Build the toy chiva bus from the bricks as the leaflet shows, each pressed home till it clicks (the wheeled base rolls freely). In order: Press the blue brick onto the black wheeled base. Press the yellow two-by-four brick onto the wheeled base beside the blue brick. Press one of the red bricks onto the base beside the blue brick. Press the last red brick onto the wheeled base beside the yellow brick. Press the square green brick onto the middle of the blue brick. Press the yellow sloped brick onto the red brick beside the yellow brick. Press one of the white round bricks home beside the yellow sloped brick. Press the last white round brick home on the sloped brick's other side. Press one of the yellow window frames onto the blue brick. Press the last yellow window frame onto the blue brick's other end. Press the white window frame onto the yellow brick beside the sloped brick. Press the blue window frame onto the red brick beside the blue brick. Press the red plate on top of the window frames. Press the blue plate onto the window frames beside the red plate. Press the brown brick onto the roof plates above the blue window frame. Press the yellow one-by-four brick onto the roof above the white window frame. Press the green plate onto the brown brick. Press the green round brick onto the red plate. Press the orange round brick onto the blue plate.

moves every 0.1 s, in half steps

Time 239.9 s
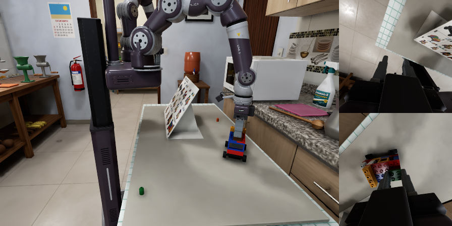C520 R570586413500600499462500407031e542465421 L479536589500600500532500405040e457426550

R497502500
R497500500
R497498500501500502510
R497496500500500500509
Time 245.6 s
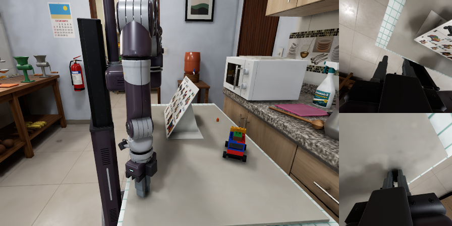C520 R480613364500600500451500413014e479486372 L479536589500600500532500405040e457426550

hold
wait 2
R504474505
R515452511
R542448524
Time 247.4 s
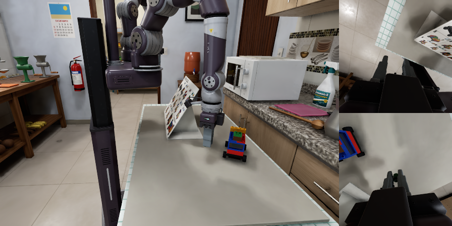C520 R537585395499600500458499409014e526460402 L479536589500600500532500405040e457426549

R588468553502496499500
R590468552
R590470549502496499500
R592476548
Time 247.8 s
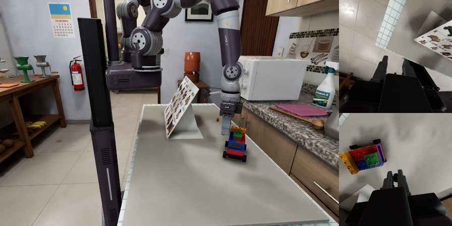C520 R556579406499600499460499408014e533457415 L479536589500600500532500405040e456426549

R593482549502498499500
R591492551502496499500
R590498549
R574502539
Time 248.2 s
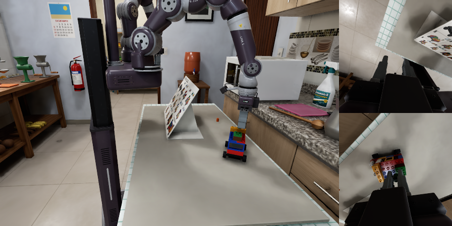C520 R575578416499600500462499408014e541460424 L479536589500600500532500405040e456426549

R553504528500498497500
R527504516
hold
hold
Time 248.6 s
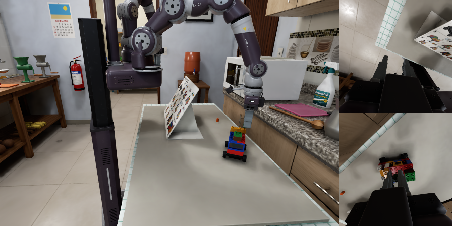C520 R581579419500600500462500407014e544463427 L479536589500600500532500405040e456426549

hold
hold
hold
R499512498
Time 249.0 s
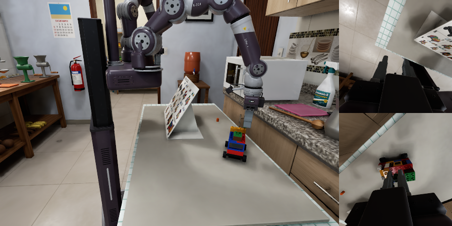C520 R581579419500600500462500407014e544463427 L479536589500600500532500405040e456426549

R497526500
R497532500
R497530500
R499522498
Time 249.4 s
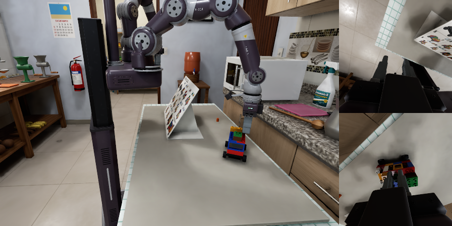C520 R580586419500600500462500407014e546468427 L479536589500600500532500405040e456426549

R497512500
R498504501
hold
hold
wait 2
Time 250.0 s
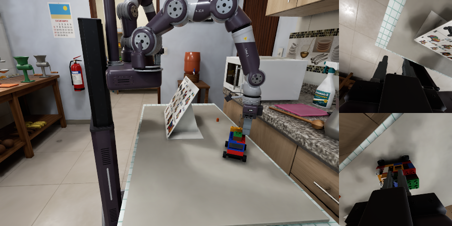C520 R581587419500600500462500407014e546469427 L479536589500600500532500405040e456426549

hold
hold
R494498500
hold
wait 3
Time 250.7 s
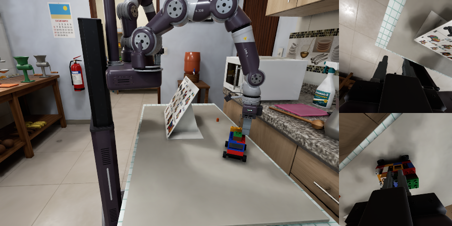C520 R580587419500600500462500407014e546469426 L479536589500600500532500405040e456426549

R497500500
R497502500
R497502500
R497504500
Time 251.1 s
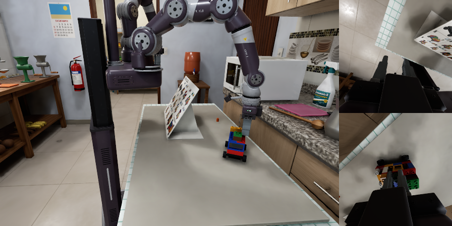C520 R580588419500600500462500407014e547470426 L479536589500600500532500405040e456426549

hold
hold
R497498500
R497492500
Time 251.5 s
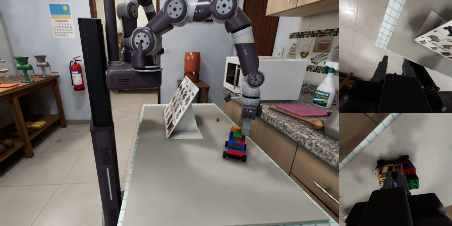C520 R580588419500600500462500407014e547470426 L479536589500600500532500405040e456427549

hold
hold
hold
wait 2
R500498500
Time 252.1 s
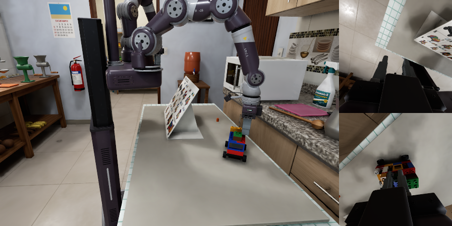C520 R580587419500600500462500407014e546469426 L479536589500600500532500405040e456426549

R500500500
hold
R498502501
R497504500
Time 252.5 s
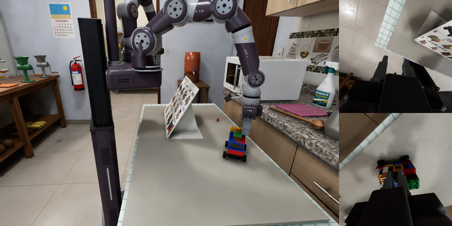C520 R580588419500600500462500407014e547470426 L479536589500600500532500405040e456426549

R497504500
hold
hold
hold
R497504500
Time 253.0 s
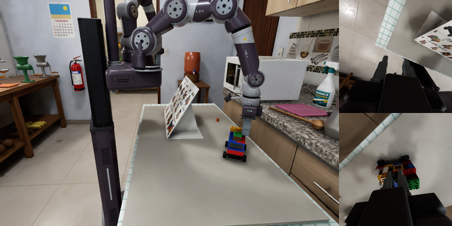C520 R580588419500600500462500407014e547470426 L479536589500600500532500405040e456426549

R497508500
R497512500
R497514500
R497518500501500502500
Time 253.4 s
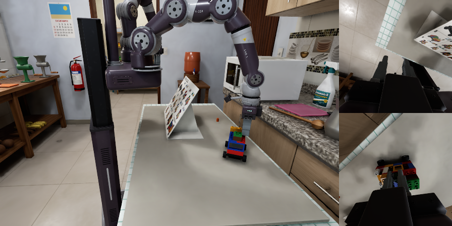C520 R580588419500600500462500407015e547470426 L479536589500600500532500405040e456426549

R497520500
hold
hold
hold
R499520498
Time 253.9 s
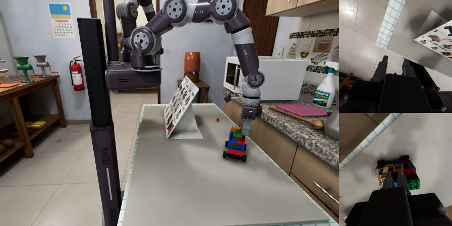C520 R580589419500600500462500407015e547471426 L479536589500600500532500405040e456427549

R499522498
R499524498
R499526498
hold
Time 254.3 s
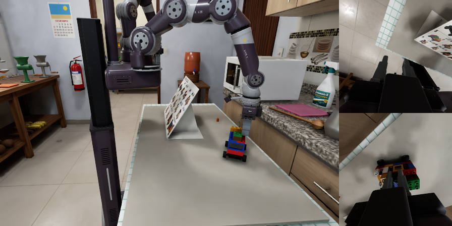C520 R580589419500600500462500407014e547471426 L478536589500600500532499405040e456426549

hold
hold
R497528497
R497530497
hold
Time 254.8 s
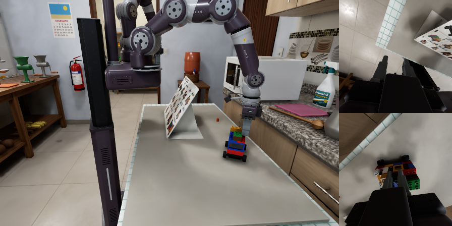C520 R580589419500600500462500407014e547471426 L478536589500600499532499405040e456426549

R499532498
hold
hold
hold
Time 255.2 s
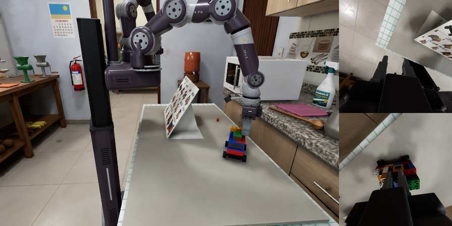C520 R580589419500600500462500407015e547471426 L478536589500600500532499405040e456426549

R499534498
R499536498
R499538498
hold
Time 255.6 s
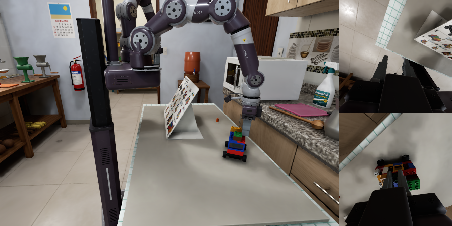C520 R580589419500600499462500407015e547471426 L478536589500600499532499405040e456426549

hold
R499524498
R499510498
R499502498
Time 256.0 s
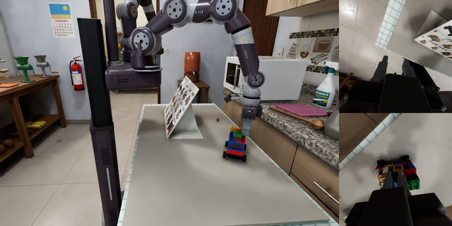C520 R580589419500600500462500407015e547471426 L479536589500600500532500405040e456427549

R499498498500500500510
R497496500500500500507
hold
hold
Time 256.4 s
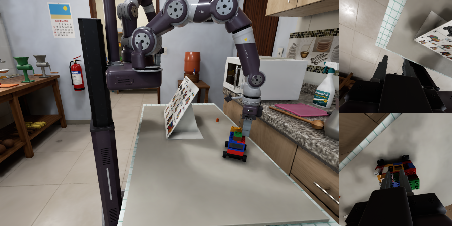C520 R580588419499600500462500407022e547470426 L479536589500600500532500405040e456427549

hold
hold
hold
hold
R497482500
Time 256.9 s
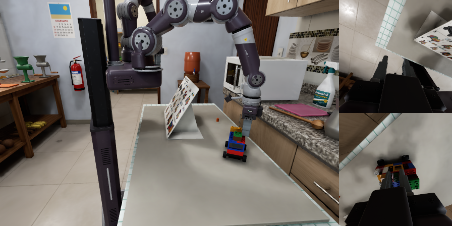C520 R580588419499600500462500407022e547470426 L480536589500600500532500405040e456426549

R496464501
R491460502
R488466505
R493478504
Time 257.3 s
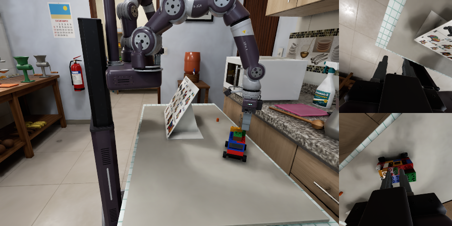C520 R579581420500600500462500407022e544464427 L479536589500600500532500405040e456426549

R496492501
hold
R497500500500500500478
hold
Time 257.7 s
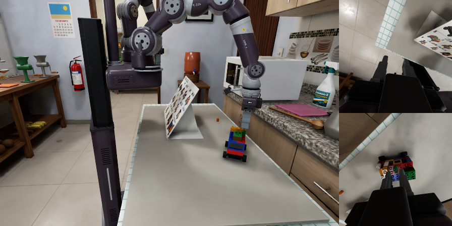C520 R579580420499600500462500407022e544463427 L479536589500600500532500405040e456426549

hold
hold
hold
hold
R499510498
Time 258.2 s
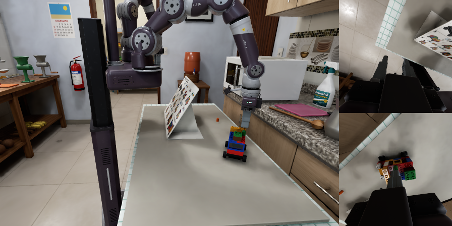C520 R579580420499600500462500407000e544463427 L479536589500600500532500405040e456426549

R499520498
R499518498
R497510500
R497506500
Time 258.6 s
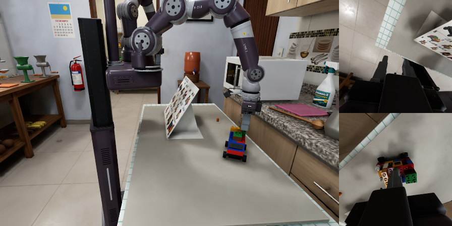C520 R579584420499600500462500407000e545466427 L480536589500600500532500405040e456426549

R497504500
R497506500
R497510500
R497510500
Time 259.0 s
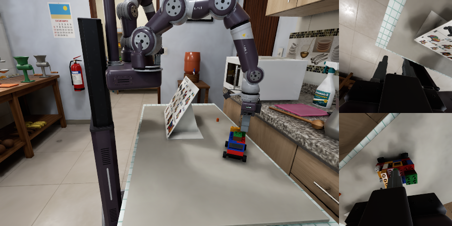C520 R579585419500600500462500407000e545467427 L479536589500600500532500405040e456426549

R497510500
R496514501
R496516501
hold
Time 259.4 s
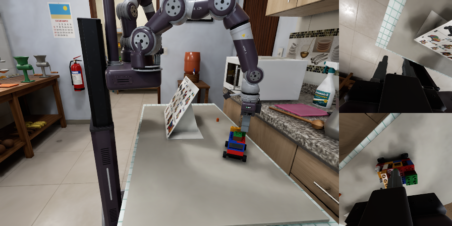C520 R579585420500600500462500407000e545467427 L479536589500600500532500405040e456426549

hold
hold
R496508498
R496502498
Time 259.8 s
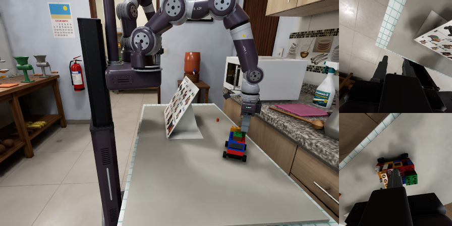C520 R579585420500600500462500407000e545467427 L479536589500600500532500405040e456427549

R496498501
R496496501
hold
hold
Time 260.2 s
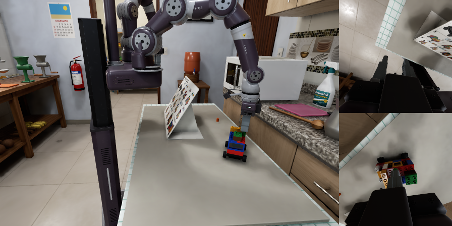C520 R579585420499600500462500407000e545467427 L480536589500600500532500405040e456427549

hold
hold
R499476508
R500460524502502499500
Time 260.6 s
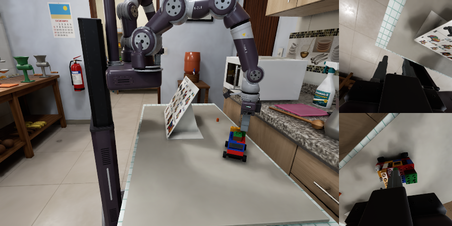C520 R579584420499600500462500407000e545465427 L479536589500600500532500405040e456426549

R500476558
R501504589500504500530
R500518603500504500500
R501522608500504500500
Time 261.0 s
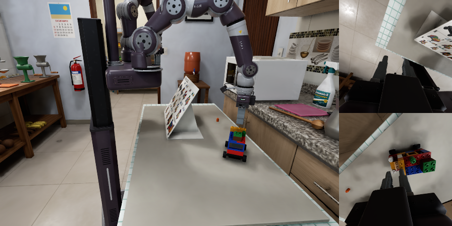C520 R579582436500600500460500408030e545463438 L479536589500600500532500405040e456426549

R502522607502504499500
R502522607502504499500
R501522605502504499500
R499524606503504500500
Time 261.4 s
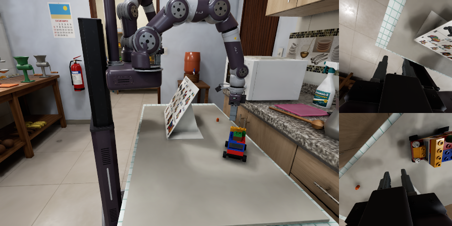C520 R579587459500600499457499410030e546468454 L479536589500600500532500405040e456426549

R502524607503504500500
R504526605
R502530604502504499500
R502532604
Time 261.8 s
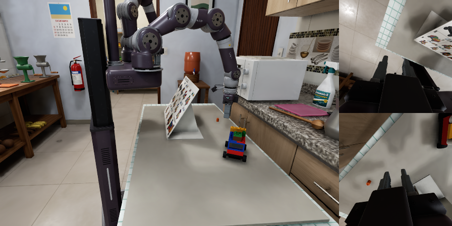C520 R580593481500600499455499411030e546476468 L479536589500600500532500405040e456426549

R501534602502504499500
R501536602503504500500
R501538599503504500500
R503538595
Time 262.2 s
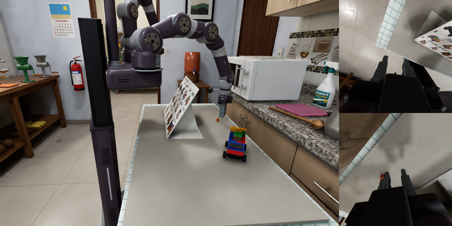C520 R580601503499600499452499412030e543488481 L479536589500600500532500405040e456426549

R503532580502502499500
R502522557502502499500
R499512530
hold
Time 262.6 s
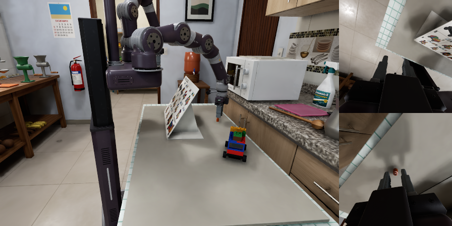C520 R580606516499600499451499413030e541499488 L479536589500600500532500405040e456426549

hold
hold
R499498498
hold
R499506498
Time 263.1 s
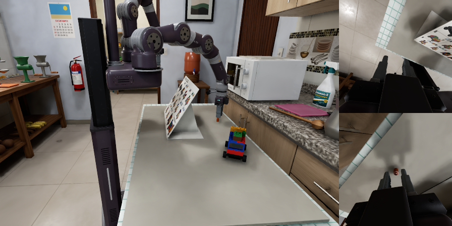C520 R580606516500600500451500413030e541499488 L479536589500600500532500405040e456426549

R499520498
R499528498
R500530497
R500522497
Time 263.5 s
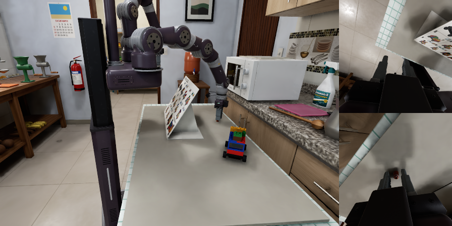C520 R580612516499600500451499413030e541504488 L479536589500600500532500405040e456426549

R499510498
hold
hold
R499498498502500499478
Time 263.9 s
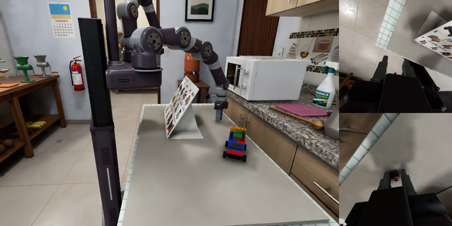C520 R580613516500600500451500413030e541506488 L479536589500600500532500405040e456426549

hold
hold
hold
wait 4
R499498496
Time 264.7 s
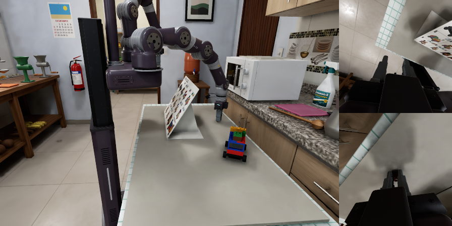C520 R580613516500600500451500413015e541506488 L479536589500600500532500405040e456426549

hold
R500498497
hold
hold
R498474491
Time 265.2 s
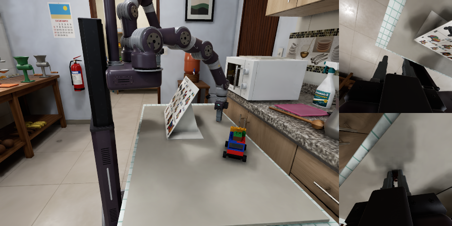C520 R580613516500600500451500413015e541506487 L479536589500600500532500405040e456426549

R496450480
R492442451
R489448420498498501500
R486452401498496501500
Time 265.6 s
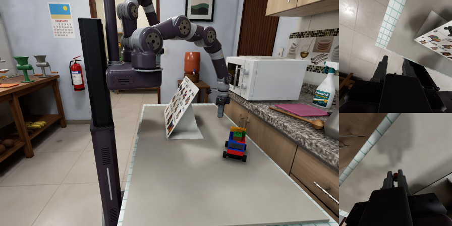C520 R579603507501600501452501412015e543490483 L479536589500600499532499405040e456426549

R485456397498496501500
R485458397498496501500
R485458397498496501500
R485458400498496501500
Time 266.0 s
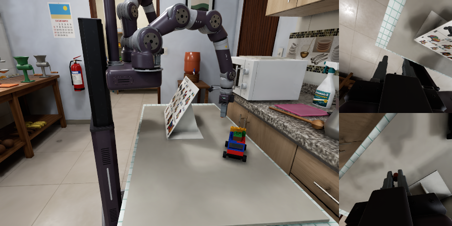C520 R576593483500600501455501411015e544476471 L479536589500600499532500405040e456426549

R485458400498496501500
R485458397498496501500
R485458397497496500500
R485460397497496500500
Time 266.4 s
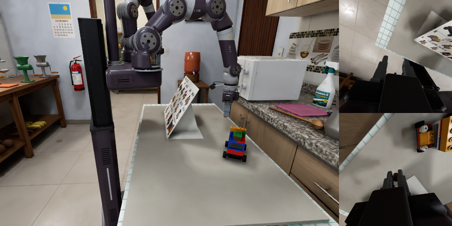C520 R574584462501600501457501410015e543465457 L479536589500600500532500405040e456426549

R485462397498496501500
R483470395498496501500
R485476394498496501500
R485486394498496501500
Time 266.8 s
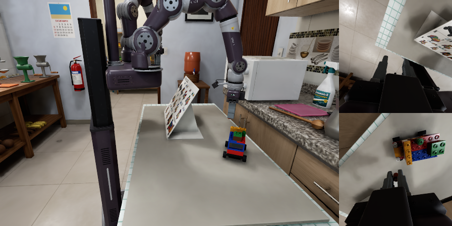C520 R571578440500600501460501408015e541458442 L479536589500600500532500405040e456426549

R483494395497496500500
R485500412
R489504435497498500500
R494504466
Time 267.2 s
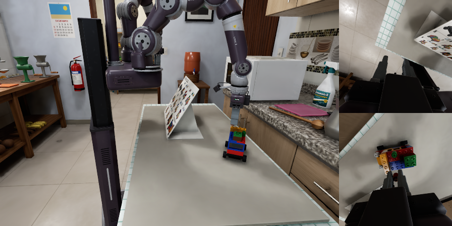C520 R569579424500600500462500408015e540458430 L479536589500600500532500405040e456427549

hold
R499498498
hold
R499500498
